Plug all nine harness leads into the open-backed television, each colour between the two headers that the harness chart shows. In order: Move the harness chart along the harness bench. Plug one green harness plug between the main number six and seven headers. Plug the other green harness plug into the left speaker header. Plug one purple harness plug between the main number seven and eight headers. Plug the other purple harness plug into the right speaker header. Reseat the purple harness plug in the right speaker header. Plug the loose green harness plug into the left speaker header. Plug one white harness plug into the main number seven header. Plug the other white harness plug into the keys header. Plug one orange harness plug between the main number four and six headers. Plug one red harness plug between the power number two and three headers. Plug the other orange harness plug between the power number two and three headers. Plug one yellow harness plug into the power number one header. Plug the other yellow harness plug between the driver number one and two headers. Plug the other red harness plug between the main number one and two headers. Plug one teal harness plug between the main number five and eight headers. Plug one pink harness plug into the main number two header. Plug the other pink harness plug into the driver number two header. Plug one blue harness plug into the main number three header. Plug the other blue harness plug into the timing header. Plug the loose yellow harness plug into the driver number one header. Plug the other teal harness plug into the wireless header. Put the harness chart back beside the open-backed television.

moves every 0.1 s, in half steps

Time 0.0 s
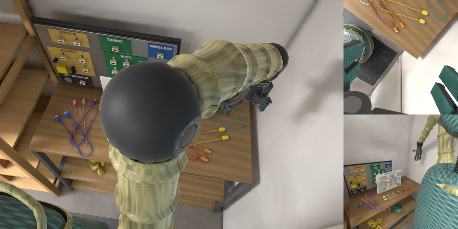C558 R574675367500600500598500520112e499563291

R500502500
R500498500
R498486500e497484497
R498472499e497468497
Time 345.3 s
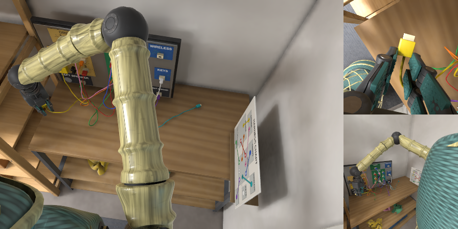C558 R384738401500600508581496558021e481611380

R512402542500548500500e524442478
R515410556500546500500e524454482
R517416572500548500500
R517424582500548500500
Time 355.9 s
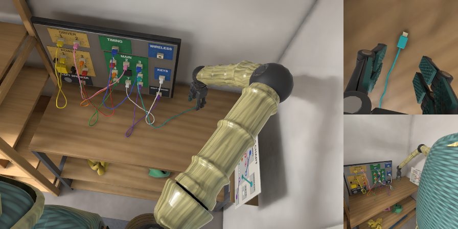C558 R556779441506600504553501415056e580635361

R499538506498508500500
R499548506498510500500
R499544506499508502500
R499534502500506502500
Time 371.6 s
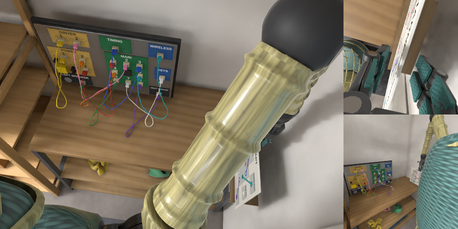C558 R603720360500600500599500486045e553559324

R498540500
R498534500
R498520499
hold
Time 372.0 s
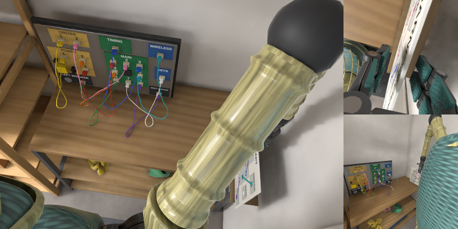C558 R603727360500600500599500486045e557563327

R498500499
R498500499500500500460
R498502500500500500460
R500502500500500500460
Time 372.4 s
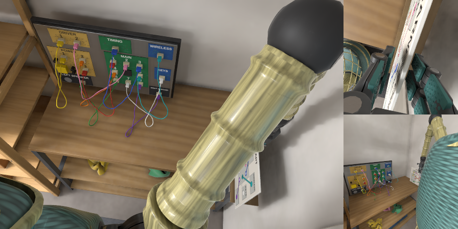C558 R603727360500600500599500486019e557564327

hold
hold
hold
hold
hold
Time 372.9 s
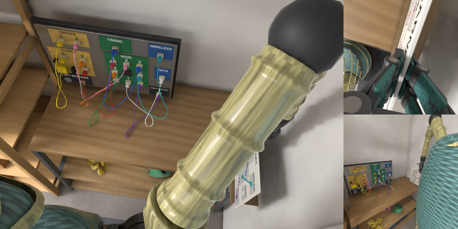C558 R603727360500600500599500487005e557564327

R498478499500500500500
R491460498500496500500
R464460496500484500500
R434478491501472498500
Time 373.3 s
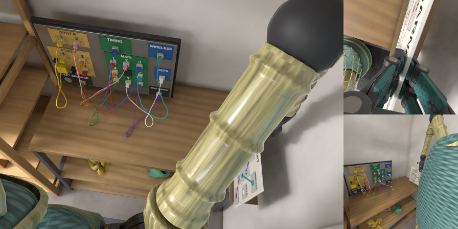C558 R602722360499600500599501490005e553559324

R420484490501464498500
R415490489498460500500
R420494490496458501500
R429500494500456500500
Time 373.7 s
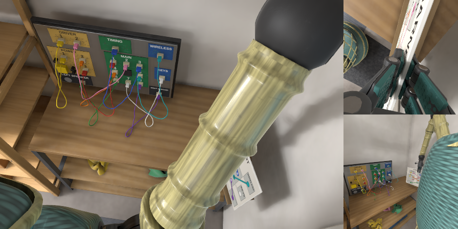C558 R582720358500600500597500523005e547554321

R434500497500454500500
R435496495500454500500
R435494495498452500500
R434496497500452500500e477486489
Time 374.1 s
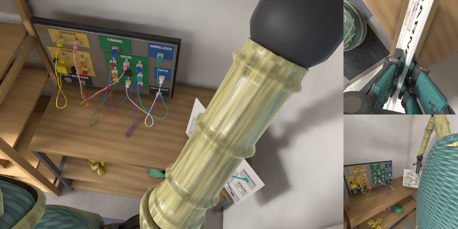C558 R569720357500600500583500556005e544552319

R436498497500452500500e475488491
R440498498500454500500e479490491
R438496498500454500500e475490491
R432496500500456500500e472490494
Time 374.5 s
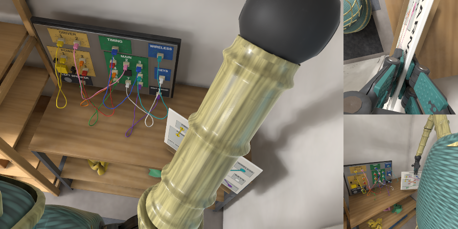C558 R555720357500600500556500583005e540550319

R425496503500458500500e467492500
R422496508500460500500e460492503
R415498514500464500500
R411498515500468500500
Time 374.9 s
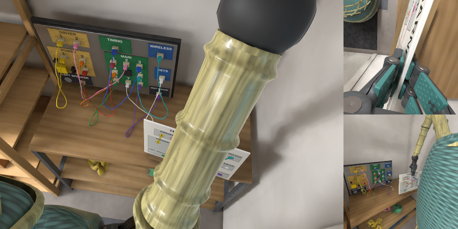C558 R538720359500600500528500596005e532549322

R408498518500470500500
R406498518500470500500
R406498520500474500500
R406500520502478500500
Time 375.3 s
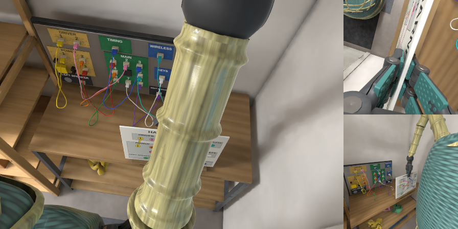C558 R518720363500600499506501600005e520549326

R410504519502484500500
R411506515502488500500
R415508516500492500500
R422508517500496500500
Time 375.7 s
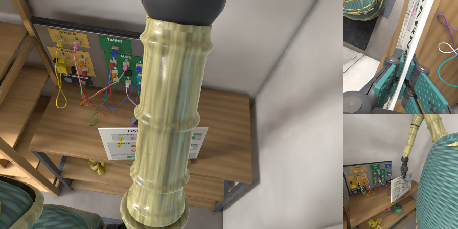C558 R499722367500600500495500600005e507551332

R438508525
R457508535
R476506545502502500500
R489504548502504500500
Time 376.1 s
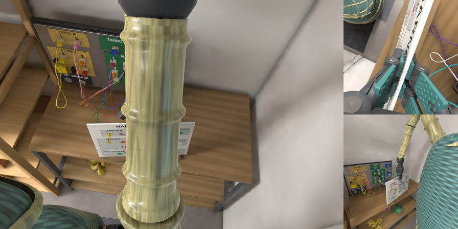C558 R489724374500600499495501600005e499554337

R497502531
R500500510502502501500
hold
hold
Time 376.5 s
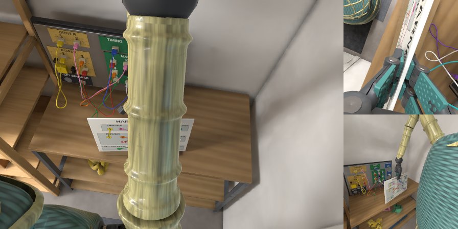C558 R489725378499600500497500600005e500555338

hold
hold
R499496515e490500494
R501496531502502500500e496502499
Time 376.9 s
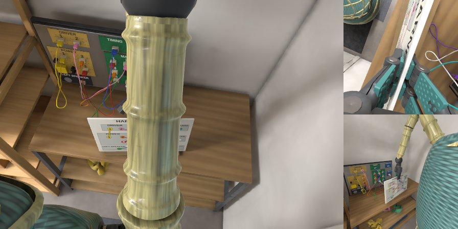C558 R489725378500600499497501600005e499556339

R503498538504504499500
R502498536
R502496534502502500500
R502496536502504500500
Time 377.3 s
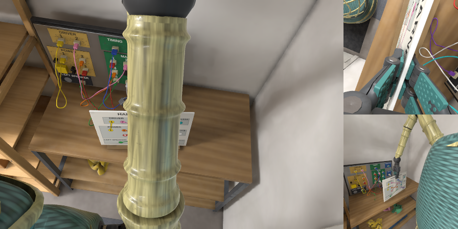C558 R489725387500600500499500600005e500558341

R502498536
R502498536502502501500
R502496536502502501500
R502496536502504500500
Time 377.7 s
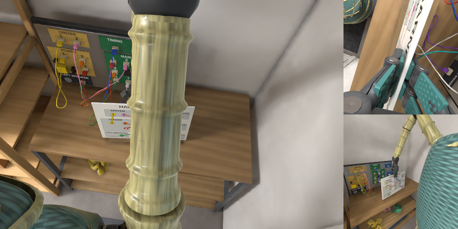C558 R490725395500600500501500600005e502560344

R501496537
R501498537504502499500
R502498536504502501500
R504496536502504500500
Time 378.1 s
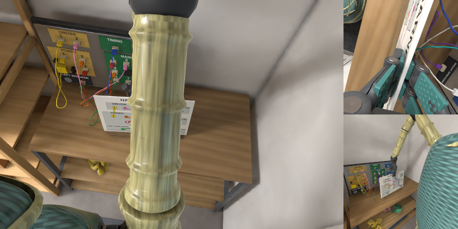C558 R490725403500600501503499600005e502562347

R502496536
R501496537504502499500
R501498537504502501500
R502496533502504500500
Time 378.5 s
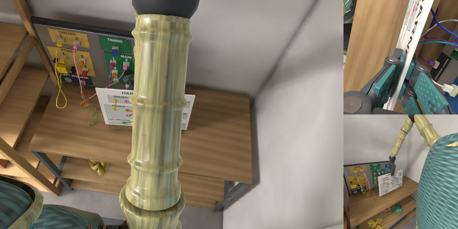C558 R491725411500600501505499600005e503565350

R503496520
hold
R498496499
hold
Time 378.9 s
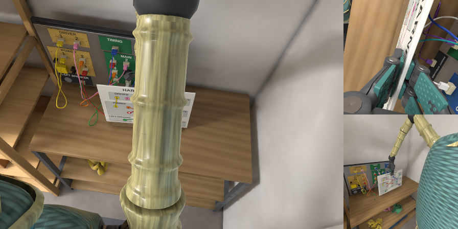C558 R491725414500600501506499600005e503566351

R500498498500500500500
R498498500
R499498502
R499498506
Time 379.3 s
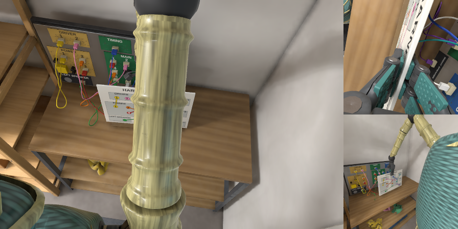C558 R491725414500600500506499600005e503566351

R500500508
R500502508502502500500
R501504504
R500506500
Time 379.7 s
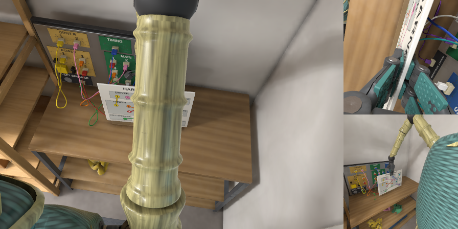C558 R492726416500600501507499600005e503567352

R500504498500500500500
hold
hold
R500508502500500500534
